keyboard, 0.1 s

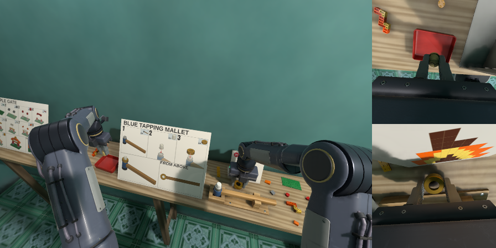R 245 656 408, 0 100 0, 97 0 -25, 39. L -411 580 538, 0 100 0, 97 0 -25, 19. Base. Camera 680, 0 60 80, 100 0 0

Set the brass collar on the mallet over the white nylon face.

R> d1 r17 x39 L> x18
